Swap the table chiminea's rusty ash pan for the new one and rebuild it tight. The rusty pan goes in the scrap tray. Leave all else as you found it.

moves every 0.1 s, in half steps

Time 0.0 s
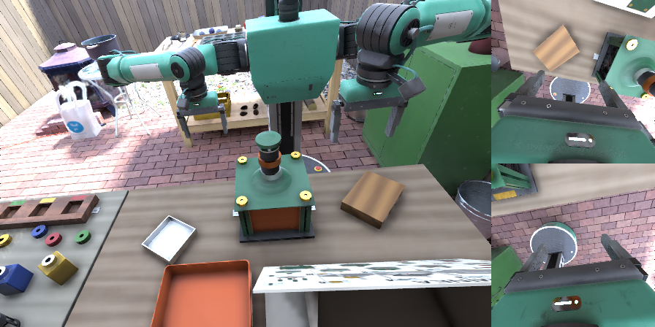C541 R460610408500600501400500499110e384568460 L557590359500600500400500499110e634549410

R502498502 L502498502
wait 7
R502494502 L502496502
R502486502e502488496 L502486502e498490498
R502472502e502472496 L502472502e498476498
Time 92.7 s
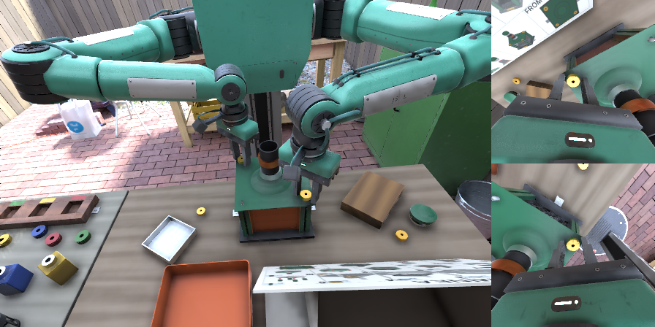C541 R487613375500600500440500580033e397538370 L523612338500600500431500572033e612552367

R500498502500608498500 L500498502500608500500
R500500504500608500500e500502500 L500498502500608500500e496496500
R500500502500608500500 L500498500500608502500
R500498502500608500500 L500498502500608502500
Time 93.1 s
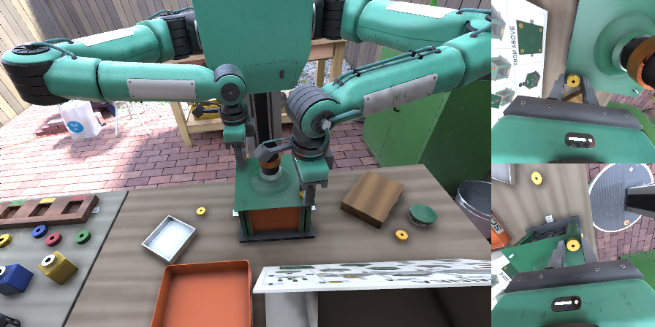C541 R487613375500600500518500598033e397539370 L523612338499600500506500600033e612551367

R500498502500608500500e500504500 L500500502500608500500e498496500
R500498502500608500500 L500498502500608500500
R500498502500608500500 L500498502500608500500
R500500502500608500500e500504500 L500500504500608500500e494498498
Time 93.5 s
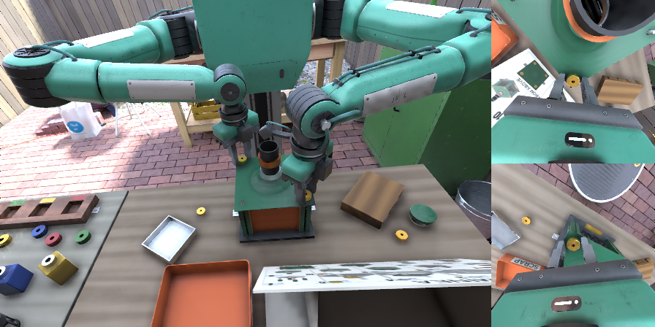C541 R487613375500600500584500554033e397540370 L523612338500600500577500564033e612551367

R500500502500608500500 L500498502500608500500
R500498502500608500500 L500496502500608500500
R500498502500608500500e500502500 L500498502500608502500e498498500
R500498502500610500500 L500498502500608502500
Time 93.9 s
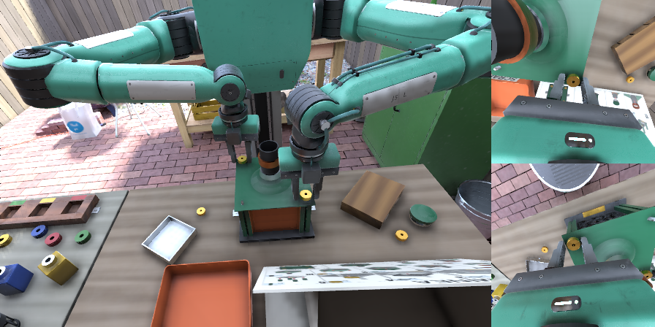C541 R487613375500600500597500475033e396540370 L523612338500600500599500487033e611550367

R500498502500610500500 L500498502500608500500
R500500502500608500500 L500498502500608500500
R500500502500608500500e504502498 L500498502500608500500e500496498
R500498502500600500500 L500498502500602500500
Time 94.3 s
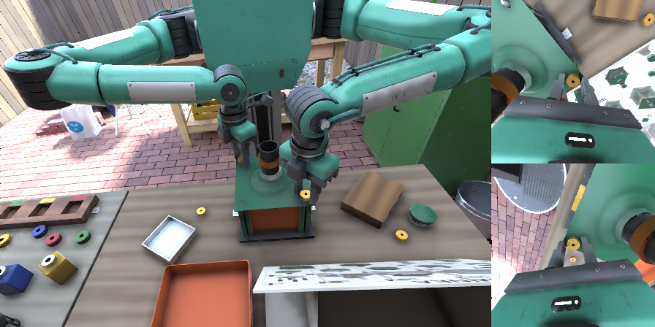C541 R487613375500600500548500412033e396541370 L523612338501600500558500419033e611549367

R502498502500562500500 L500498502500562500500
L500500502500522500500
R500498502
R500498502500500500500
hold
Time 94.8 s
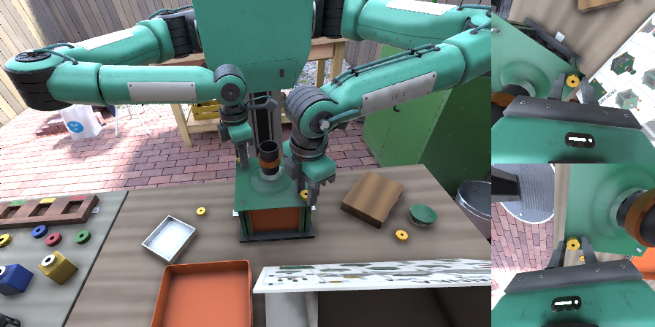C541 R487613375500600500531500405033e396541370 L523612338501600500542500409033e611549367

R500498502500498500467 L500498502500496500467
R500498502500484500500 L500498502500484500500
R500498502500464500500 L502498502500466500500
R500498502500434500500e502502500 L502498502500434500500e500500500
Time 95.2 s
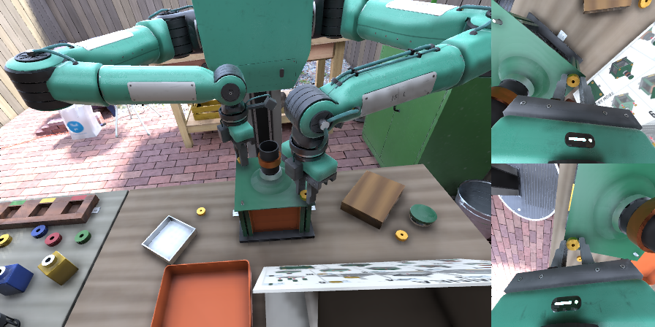C541 R487613375500600500543500410024e396541370 L523612338500600500554500416024e611550367

R500498502498406500500e504494500 L500498502500406500500
R500498502498394500500 L500498502500394500500
R500498502500394500500 L500498502498392500500
R500498504500392500500e500496500 L500498502498392498500e500500498
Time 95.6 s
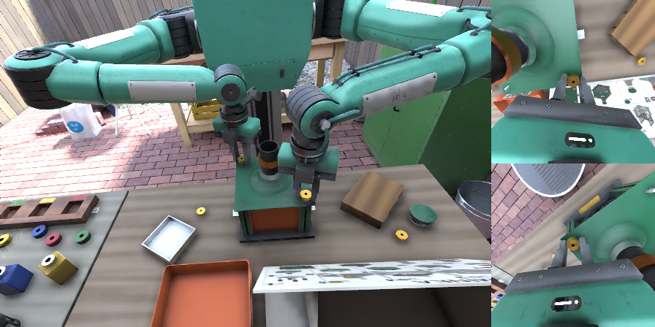C541 R488613375500600500593500464024e397541370 L523612338500600500597500476024e611550367

R500498504498390500500 L500498502500392498500
R498498504500392500500 L500498502500392498500
R498498504500394500500e502496500 L500498502500392498500e500500496
R498498504500392500500 L500498502500392498500
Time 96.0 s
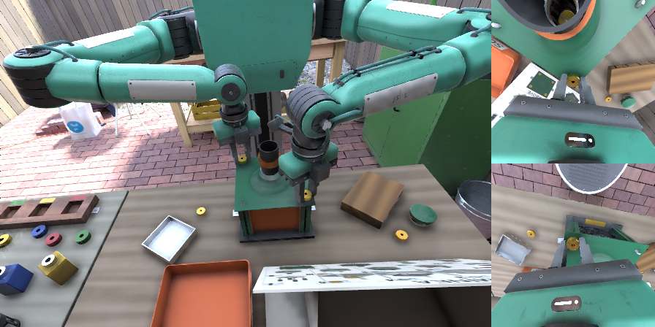C541 R488613375500600500590500544024e397539370 L523612338499600500583500555024e612550367

R498498504500392500500 L500498502500392498500
R498498504500390500500e500496500 L500498502500392498500e498502496
R498498502500392500500 L500498502500392498500
R498498502500392500500 L500498502500390498500
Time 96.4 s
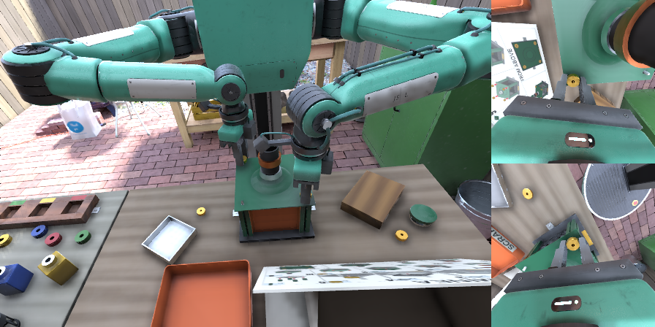C541 R488613375500600500529500596024e397539370 L523612338499600500517500599024e612551367

R498498502500392500500 L500498502500392498500e496502498
R498498502498392500500e498494502 L500498502502392498500
R498498502498392500500 L500498502502392498500
R498498502500392500500 L500498502500392500500
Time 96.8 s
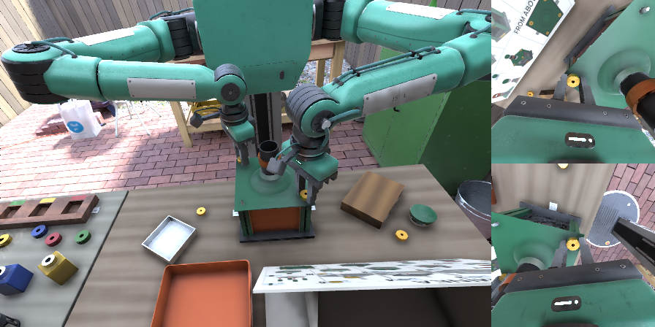C541 R488613375500600500449500586024e397538370 L523612338500600500439500579024e612552367

R498498502498392500500e500496500 L500498502500392500500e500500500
R498498502498392500500 L500498502500392500500
R498498502498392500500 L500498502500392500500
R498498502498392500500 L500498500500392500500e500506500
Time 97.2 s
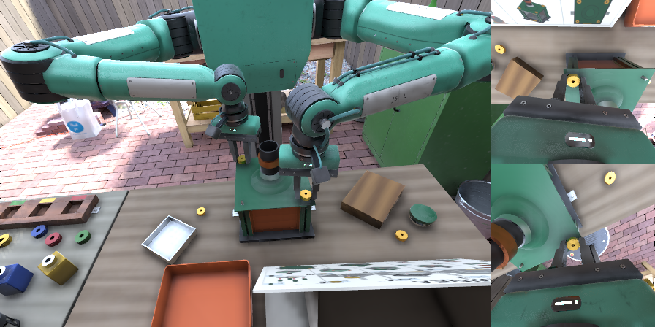C541 R488613375500600500402500521024e397538370 L523612338500600500400500509024e612552367

R498498502500392500500 L500498500500392500500
R498498502500392500500e502494500 L500498500500392498500
R498498502500392500500 L500496500500392498500
R500498502500392500500 L500496500498392500500e500504500
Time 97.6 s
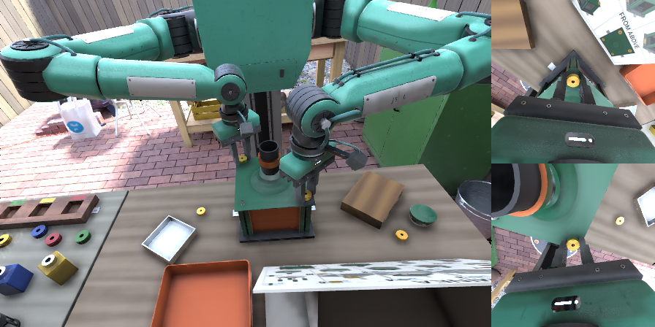C541 R487613375500600500418500442024e397537370 L523612338500600500426500433024e612553367

R500498502500394500500 L500496500498392498500
R500498502500392500500e500496500 L500496502500390498500e496500498
R500498502498400500500 L500496502500400500500
R500498502498436500500 L500496502500438500500
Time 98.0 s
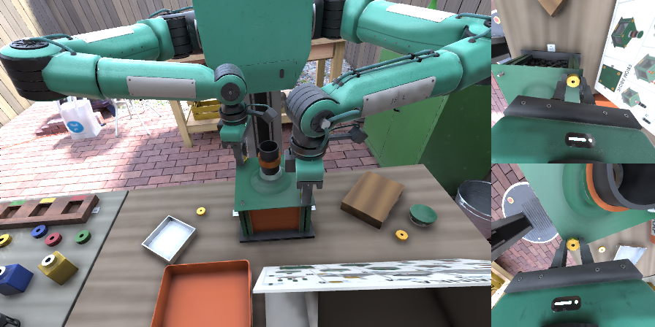C541 R487613375500600500483500401024e397536370 L523612338500600500496500400024e612554367

L500496502500478500500
R500498502500496500500
hold
hold
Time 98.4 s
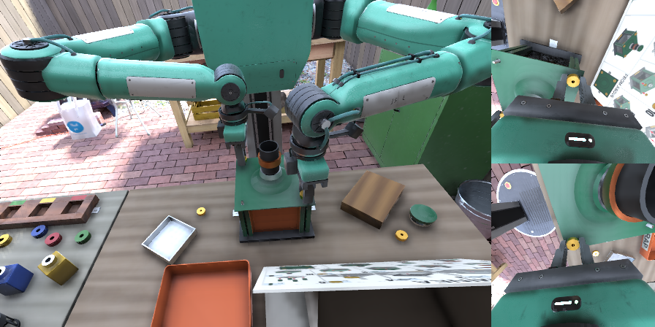C541 R487613375500600500494500400024e397537370 L523612338500600500506500400024e612554367

R500498502500516500510 L500496502500516500510
R500498502500536500508 L500496502500536500508
R500498502500564500500 L500498502500564500500
R500498502500590500500e500498500 L500500502500590500500e498494498
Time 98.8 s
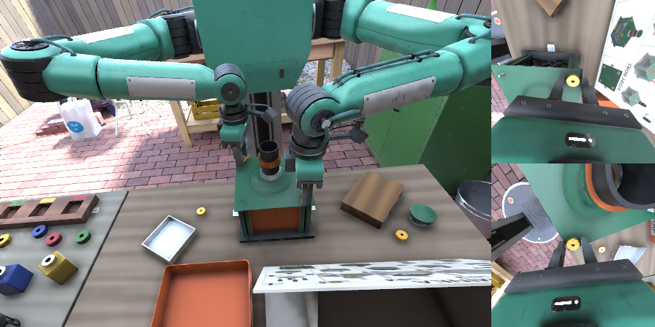C541 R487613375500600500467500406032e397537370 L523612338500600500478500402032e612554367

R500498502500600500500 L502500502500600500500
R500498502500604500500 L500498502500604500500
R500498502500604500500 L500498502500604500500e496494498
R500498502500602500500 L500498502500604500500
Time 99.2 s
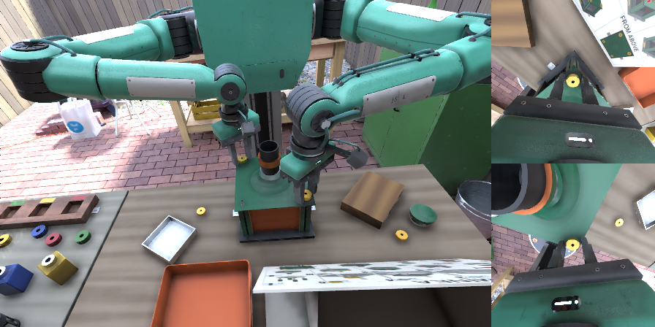C541 R487613375500600500410500456032e397537370 L523612338500600500416500446032e612552367

R500498502500602500500e500500500 L500498504500602500500
R500500502500602500500 L500498502500602500500
R500500502500602500500 L502498502500602500500
R500498502500604500500e500502500 L500498502502604500500e498496498
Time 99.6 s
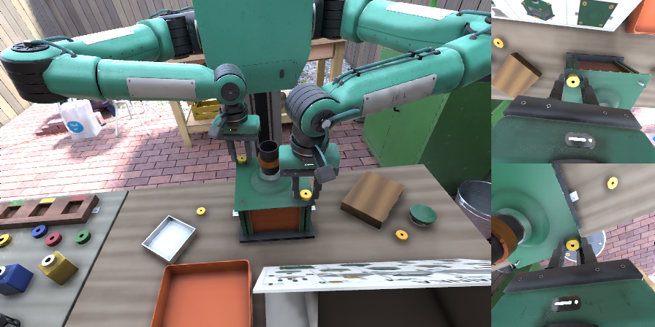C541 R487613375500600500405500532032e397538370 L523612338500600500402500521032e612552367

R500498502500604500500 L500498502502604500500
R500498502500602500500 L500498502500604500500
R500498502498602500500 L500498502500604500500e496498498
R502498502498604500500e498498500 L500498502500604502500
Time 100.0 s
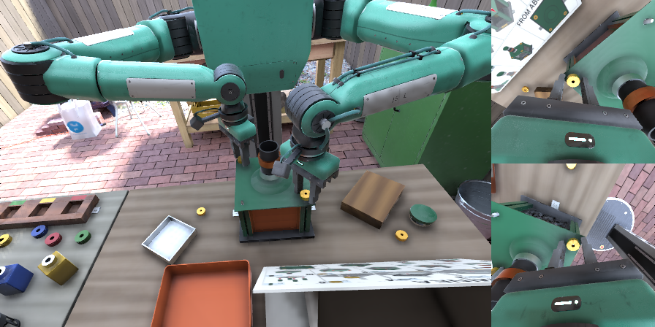C541 R487613375500600500455500589032e397538370 L523612338500600501446500584032e612551367

R502498504500604500500 L500498502500604502500
R500498504500602500500 L500498502500604500500e494500498
R500500502500602500500 L500498502500602500500
R500500502500602498500 L500498502500602500500e496494498
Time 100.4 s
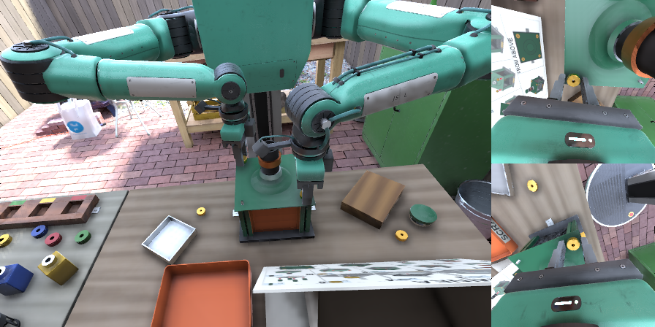C541 R487613375500600500532500595032e397538370 L523612338500600501522499598032e611551367

R500500502500604500500 L500500502500604500500
R500496502500604500500e500500500 L500498502500604502500
R500498502500602500500 L500498504500602502500
R500500502500602500500 L500498504500602500500
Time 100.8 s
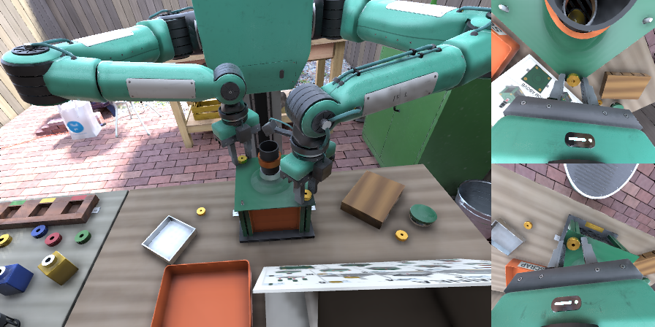C541 R487613375500600500590500545032e397539370 L523612338500600500584500554032e612550367

R500500502500602500500 L500498502500604500500e496496498
R498498502500604500500 L500498500500598500500
R500498502500604500500e500500500 L500498502500560500500
R500498502500596500500
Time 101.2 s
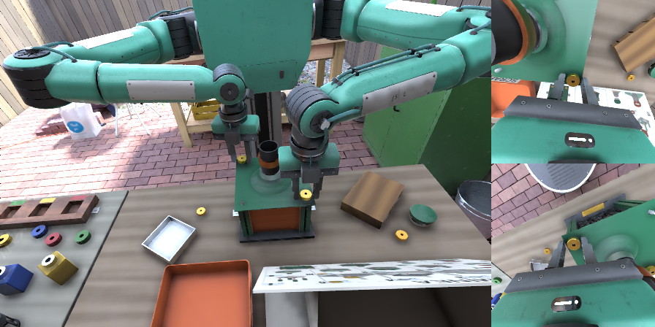C541 R487613375500600500595500468032e396540370 L523612338501600500600499492032e611550367

R500498502500558500500
R500498502500520500500 L500498502500500500500
hold
hold
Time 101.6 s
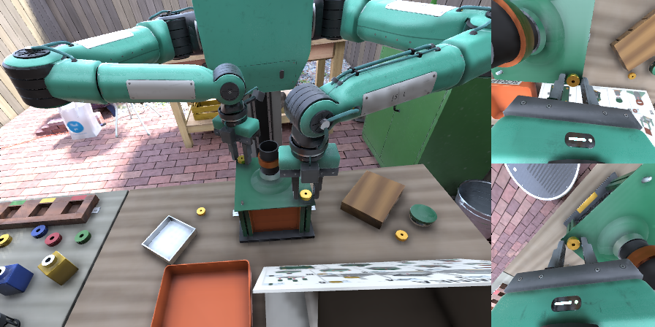C541 R487613375500600500583500444032e396540370 L523612338501600501600499490032e611550367

R502500504500484500468 L500498502498484500468
R502498504500464500500 L500498502498464500500
R502498504500434502500 L500498502500436500500
R500498504500410500500e506494498 L500498502500410500500e502500498
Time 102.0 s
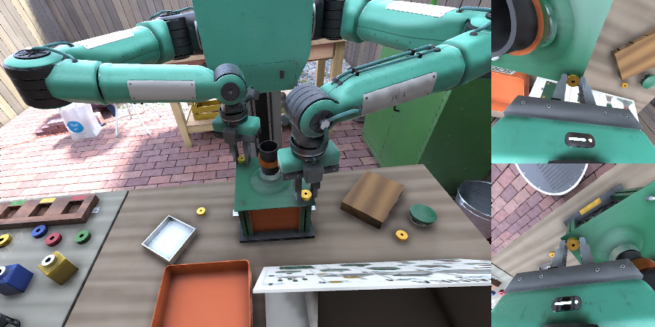C541 R488613375500600500595500470025e397540370 L523612338501600500598499518024e611550367

R500498504500398500500 L500498502498398500500
R500498504500394500500 L500498502498394500500
R500498504500396500500 L500498502500396500500e500504500
R500498504500396500500 L500498502500396500500
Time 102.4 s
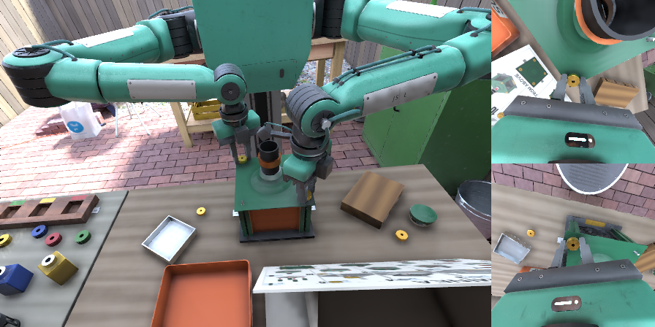C541 R488613375500600500589500545025e397539370 L523612338500600501557500582024e612550367

R500498504500396500500e504494500 L500498502498396500500
R500498504500396500500 L500498502500396500500e500502500
R500498504500398500500 L500498502500396498500
R500498504498396500500 L500498502500394498500
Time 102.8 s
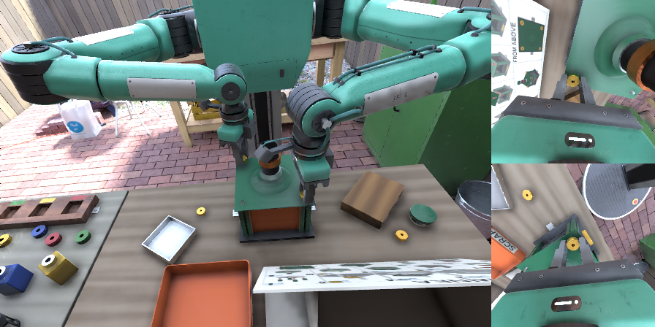C541 R488613375500600500531500595025e397538370 L523612338500600500481500598024e612551367

R500498504498396500500 L500498502500394500500e500504500
R500498504500396500500 L500498502498396500500
R500498504500396500500 L500498502498396498500
R500498502498396500500e500494500 L500496502500396500500e496502496
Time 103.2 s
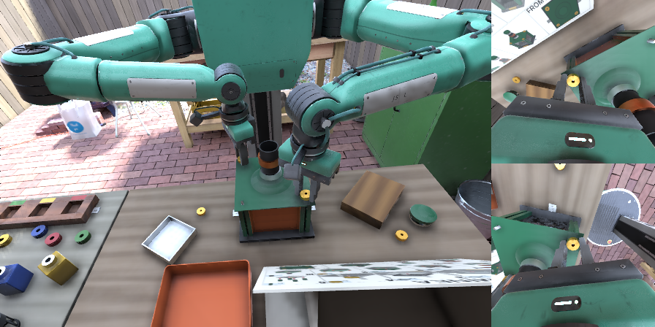C541 R488613375500600500454500589025e397539370 L523612338500600500417500555024e612552367

R500496502500396500500 L500496502500394500500
R500496502500396500500 L500494502500394500500
R500496502500396500500e500498500 L500496502500396500500e500502498
R500496502500396500500 L500498502500396500500
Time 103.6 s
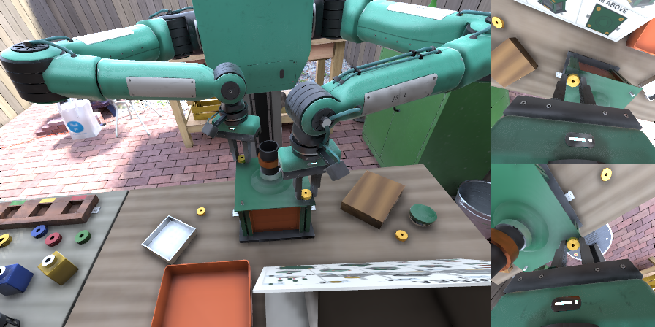C541 R488613375500600500404500530025e397537370 L523611338500600500402500479024e612552367

R500496502500396500500 L500496502498396500500
R500496502500398500500e502496500 L500496502498396498500e496502498
R500496502498396500500 L500496502500396500500
R500496502498396500500 L500496502500402500500
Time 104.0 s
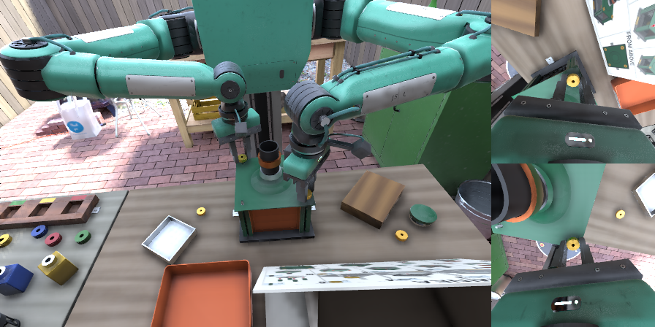C541 R488612376500600500412500453025e397536370 L523611338500600500447500415024e612553367

R500498502500396500500 L500496502500438500500
R500496502500404500500e504496500 L500498502
R500496502500440500500
R502498502500478500500
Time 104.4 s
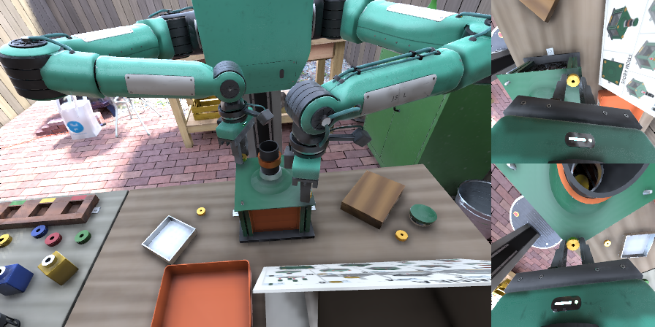C541 R488612375500600500456501410025e397536370 L523611338500600500471500404024e612553367

hold
hold
R500486502498502500500 L500484502
R496472504498506500500 L504472502500504500500e502484500
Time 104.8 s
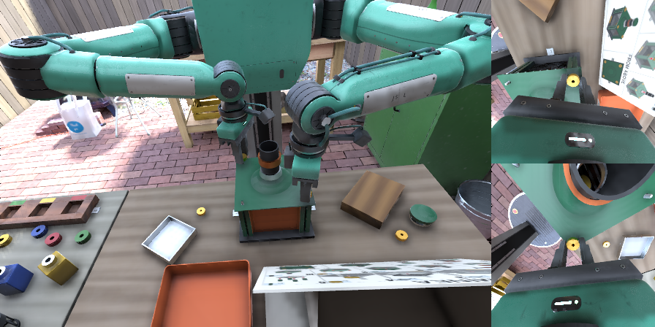C541 R488611375500600500459500409025e397535370 L523610338500600500471500404024e612553367

R478468503500514500500 L518468497500512500500e512476504
R458472505500524500500 L536472491500518500500e528482513
R442488504500528500500 L546486487500520500500
R434506502500532500500 L550502485500522500500
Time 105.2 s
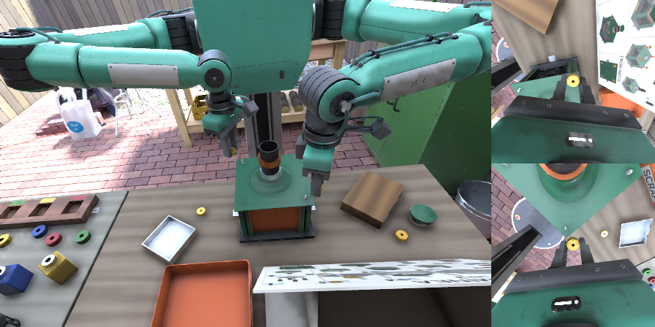C541 R480606376500600500445500416025e388533376 L530605336500600500460500408024e617549370

R436534502502534502500 L548530487500524500500
R446554502500534502500e457528529 L546550487500528500500
R452566501500536500500e465534527 L548568487500532500500
R456572503500538500500 L552576486498534500500
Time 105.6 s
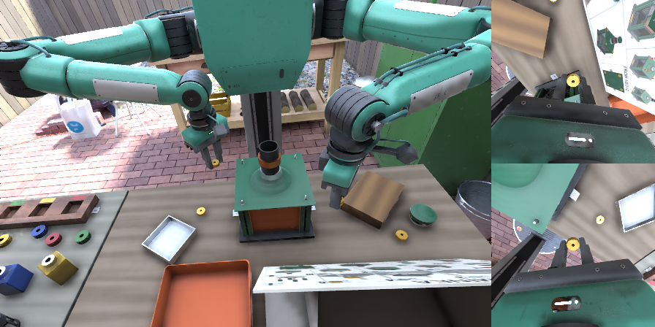C541 R467616375500600500425500434025e377539384 L541615333500600500441500419024e624554374

R456574503500538500500 L554580486500536500500
R456572503498538500500 L552578486500536500500
R456574503498538500500 L550578487500536500500
R460572503500536500500 L544572489498532500500e514524514
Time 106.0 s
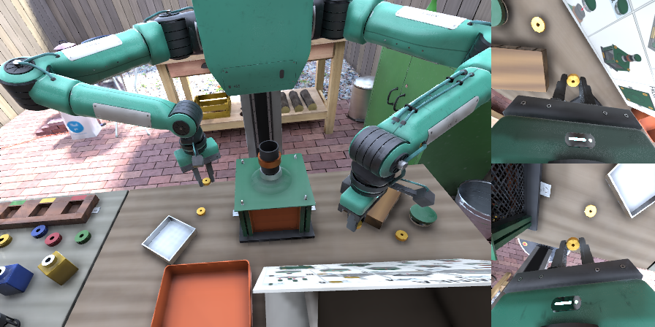C541 R457633376500600500409500459025e370549390 L552633329500600500421500438024e630562379

R470562503500530500500 L530560493498526500500e506518508
R482552501500524502500 L518548497500520500500e500518504
R492536502500514500500 L510532498500512500500
R498522500 L504520502
